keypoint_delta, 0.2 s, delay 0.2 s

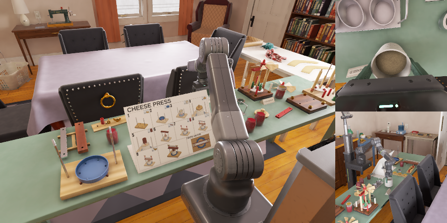R 222 652 1112, 0 100 0, -91 0 -42, 95. Base. Camera 731, 1 56 83, 100 -1 0

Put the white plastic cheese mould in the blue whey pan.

R496413496495500498506500503 B500500500
